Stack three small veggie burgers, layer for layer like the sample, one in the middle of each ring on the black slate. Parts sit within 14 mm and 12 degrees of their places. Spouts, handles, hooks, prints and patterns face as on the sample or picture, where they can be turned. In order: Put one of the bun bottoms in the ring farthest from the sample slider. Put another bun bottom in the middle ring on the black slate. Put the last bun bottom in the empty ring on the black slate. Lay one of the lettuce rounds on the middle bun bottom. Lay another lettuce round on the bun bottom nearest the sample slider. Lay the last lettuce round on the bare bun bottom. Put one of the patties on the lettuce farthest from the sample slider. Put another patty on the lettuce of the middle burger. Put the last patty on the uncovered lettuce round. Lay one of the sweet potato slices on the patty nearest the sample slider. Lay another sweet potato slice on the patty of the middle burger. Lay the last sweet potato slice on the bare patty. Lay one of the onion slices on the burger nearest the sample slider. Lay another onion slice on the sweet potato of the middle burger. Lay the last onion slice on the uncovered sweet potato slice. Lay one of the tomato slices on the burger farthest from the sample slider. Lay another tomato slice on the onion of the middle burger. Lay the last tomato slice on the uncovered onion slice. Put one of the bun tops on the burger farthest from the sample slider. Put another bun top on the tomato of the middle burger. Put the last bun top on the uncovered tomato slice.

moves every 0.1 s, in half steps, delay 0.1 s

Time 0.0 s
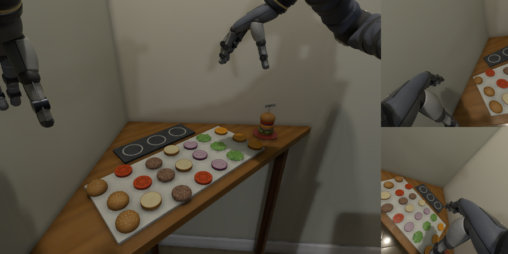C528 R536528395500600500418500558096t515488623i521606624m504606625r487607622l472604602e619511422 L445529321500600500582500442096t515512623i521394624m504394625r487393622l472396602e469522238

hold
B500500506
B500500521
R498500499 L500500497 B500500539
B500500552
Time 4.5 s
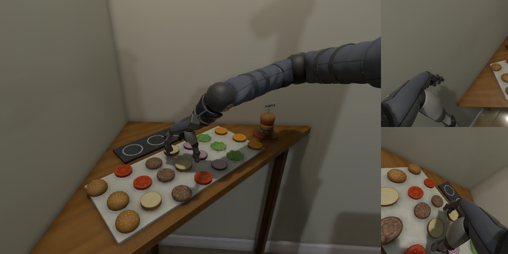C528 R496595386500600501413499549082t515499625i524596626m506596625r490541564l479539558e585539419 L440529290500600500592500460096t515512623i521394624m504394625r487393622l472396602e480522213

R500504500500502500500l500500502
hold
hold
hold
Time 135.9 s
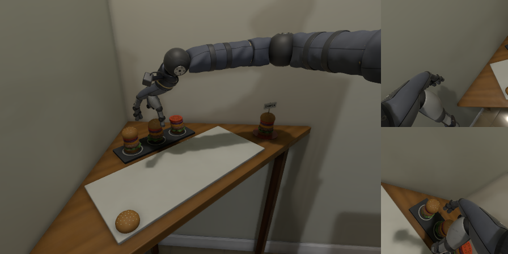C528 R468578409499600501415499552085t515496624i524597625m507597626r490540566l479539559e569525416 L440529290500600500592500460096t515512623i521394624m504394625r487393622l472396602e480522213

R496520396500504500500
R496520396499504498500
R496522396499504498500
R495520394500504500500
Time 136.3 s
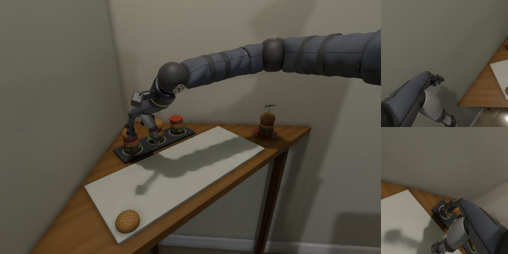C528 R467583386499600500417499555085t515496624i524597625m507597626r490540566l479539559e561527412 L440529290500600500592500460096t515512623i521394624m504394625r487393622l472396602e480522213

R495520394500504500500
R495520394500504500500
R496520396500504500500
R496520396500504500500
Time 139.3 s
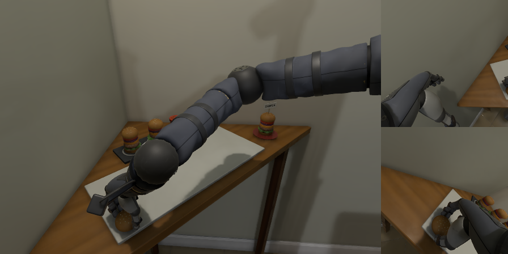C528 R465601336499600500421499561047t515514625i524576626m507577625r490540563l479539557e536540383 L440529290500600500592500460096t515512623i521394624m504394625r487393622l472396602e480522213

R513460556
R517464579
R519472595
R521480601
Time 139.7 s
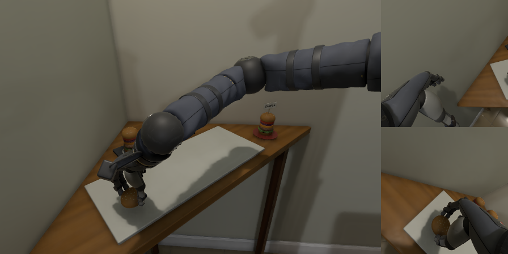C528 R468593347499600500421499561046t515514625i524576626m507576625r490540563l479539557e542535393 L440529290500600500592500460096t515512623i521394624m504394625r487393622l472396602e480522213

R522482602
R522482602t500504499i499497499m500498500
R522482602
R522482602
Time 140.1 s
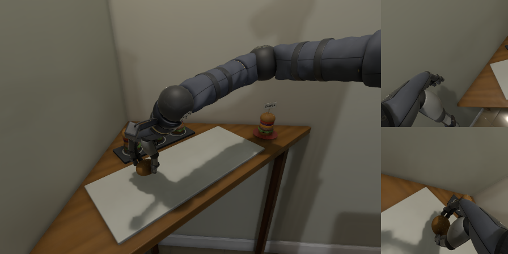C528 R472589367499600500421499561046t515515625i524576626m507576625r490540563l479539557e555531406 L440529290500600500592500460096t515512623i521394624m504394625r487393622l472396602e480522213

R521482601
R521482601
R521482603
R521482603
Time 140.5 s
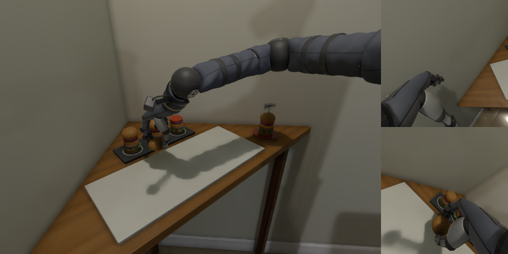C528 R477584392499600500421499561045t515515624i523575625m507575625r490540563l479539557e568527415 L440529290500600500592500460096t515512623i521394624m504394625r487393622l472396602e480522213

R522480602
R521480601
R521482601
R522484602
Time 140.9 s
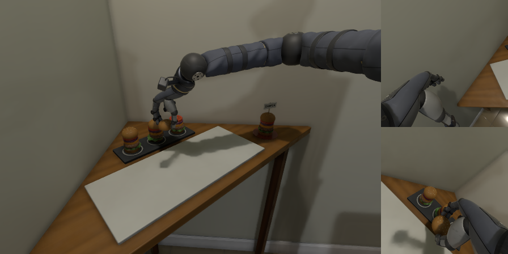C528 R482580415499600500421499561044t515516624i523575625m507575625r490540563l479539557e580524420 L440529290500600500592500460096t515512623i521394624m504394625r487393622l472396602e480522213

R522488602
R520496599
R515518577
R510538551
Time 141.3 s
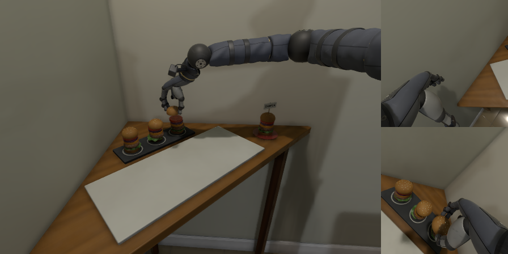C528 R486578437499600500421500561044t515516624i523575625m507575625r490540563l479539557e587523422 L440529290500600500592500460096t515512623i521394624m504394625r487393622l472396602e480522213

R506542526
R501532507
R502516499
R500504497
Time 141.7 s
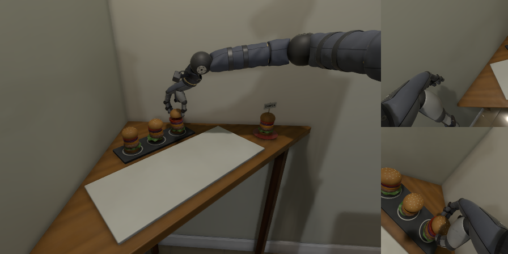C528 R488586445500600500421500561044t515516624i523575625m507575625r490540563l479539557e587526422 L440529290500600500592500460096t515512623i521394624m504394625r487393622l472396602e480522213

hold
hold
R500504500t500502500i500499500
R500508500t500501500
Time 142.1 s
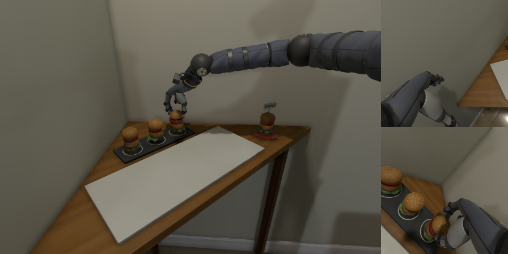C528 R488587444499600500421499561044t515516624i523575625m507575625r490540563l479539557e587526422 L440529290500600500592500460096t515512623i521394624m504394625r487393622l472396602e480522213

Rt500499500i500501500m500501500
Rt500498500i500502500m500503500
R502492499t500496500i500504500m500504500
R503482498t500495500i500505500m500505500
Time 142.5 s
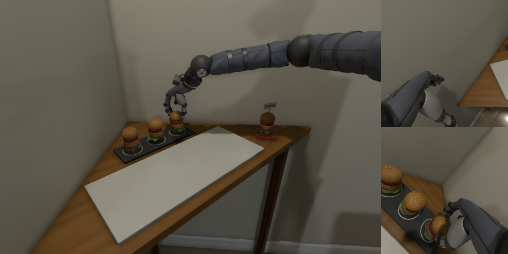C528 R488587444499600500421499561047t515514624i523577625m507577625r490540563l479539557e587526422 L440529290500600500592500460096t515512623i521394624m504394625r487393622l472396602e480522213

R509466495t500490500i500512500m500512500r500500501l500500501
R520452487m500510500r500500502l500500502
R543446474
R563448463r500500502
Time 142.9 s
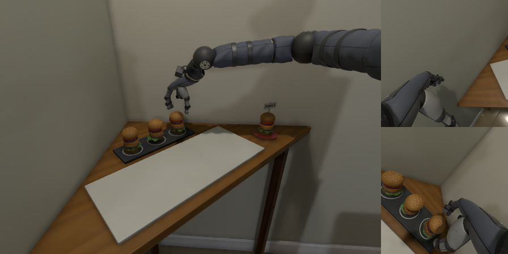C528 R490581443499600500421499561066t514506624i524587625m507587625r490540564l479539558e590524423 L440529290500600500592500460096t515512623i521394624m504394625r487393622l472396602e480522213

R576454455l500500501
R580460452499500498500
R570468460
R555476467
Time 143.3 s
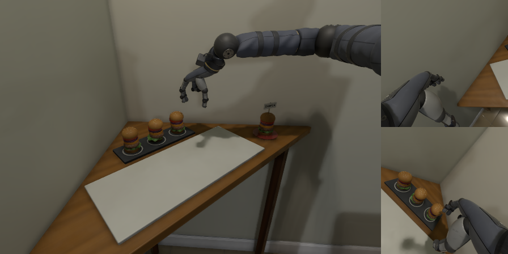C528 R507570433499600501421499561070t515504624i523589625m507589625r490540566l479539559e606520424 L440529290500600500592500460096t515512623i521394624m504394625r487393622l472396602e480522213

R539484475
R524490486
R512496493
hold
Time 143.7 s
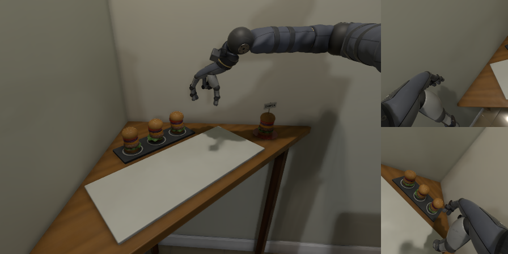C528 R515566428499600500421499561070t515504624i523589625m507589625r490540566l479539560e615519424 L440529290500600500592500460096t515512623i521394624m504394625r487393622l472396602e480522213

hold
hold
hold
hold
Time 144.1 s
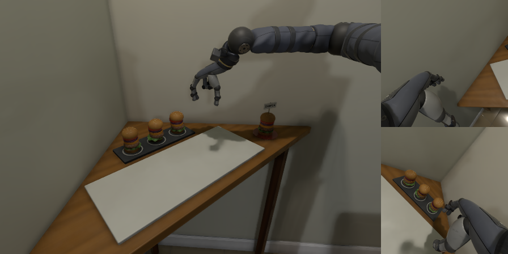C528 R515566428500600500421500561070t515504624i523589625m507589625r490540566l479539560e615519424 L440529290500600500592500460096t515512623i521394624m504394625r487393622l472396602e480522213

hold
hold
hold
hold
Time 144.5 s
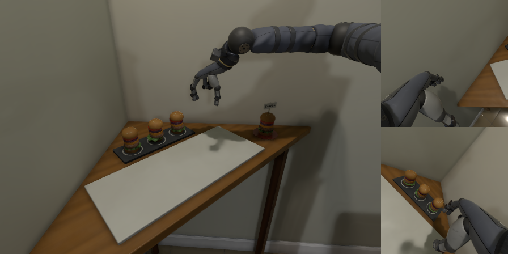C528 R515566428500600500421500561070t515504624i523589625m507589625r490540566l479539560e615519424 L440529290500600500592500460096t515512623i521394624m504394625r487393622l472396602e480522213

done
